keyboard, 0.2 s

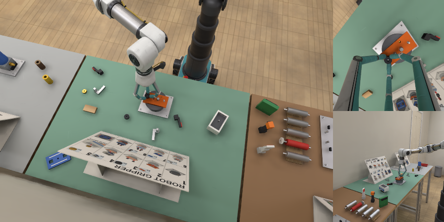R -67 798 415, 0 100 0, 7 0 -100, 17, tips 0 -15 199, 11 4 198, -15 11 200. Base. Camera 875, 2 92 39, 100 -2 0

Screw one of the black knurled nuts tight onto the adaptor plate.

> e24 x15 index 0 2 1 middle 0 -2 0
